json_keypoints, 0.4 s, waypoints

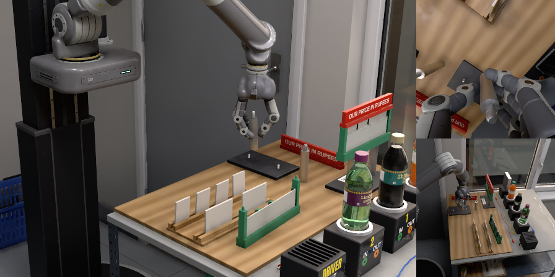R 476 334 163, 0 0 -100, -81 -58 0, 20, tips 0 -21 175, 30 6 176, 0 22 179, -30 6 176. Base. Camera 1774 -1085 865, -68 64 -36, 68 73 1
{"arm": {"points": [475.6, 334.9, 283.0, 491.9, 346.1, 162.9, 459.2, 322.7, 163.0], "thumb": [0.0, -21.0, 175.2], "index": [30.3, 6.4, 176.4], "middle": [0.0, 22.5, 178.7], "ring": [-30.3, 6.4, 176.4]}, "base": [0.0, 0.0, 0.000]}

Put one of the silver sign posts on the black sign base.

{"arm": {"points": [412.5, 385.9, 256.9, 418.7, 396.7, 136.9, 405.0, 375.1, 137.0], "thumb": [0.0, -16.1, 173.3], "index": [30.3, 6.0, 176.0], "middle": [0.0, 12.5, 175.7], "ring": [-30.3, 6.0, 176.0]}}
